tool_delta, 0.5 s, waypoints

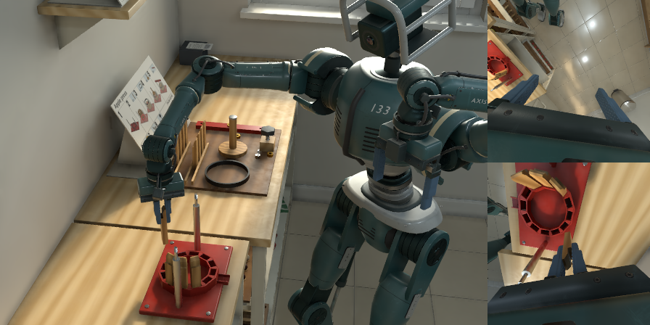R -198 994 1346, 0 100 1, -96 0 -28, 13. L 310 678 1023, 0 100 0, 59 0 -81, 110. Base. Camera 1158, 1 52 85, 100 -1 0

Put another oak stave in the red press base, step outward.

R574517523499500492487 L500500500500500500500 B500500500
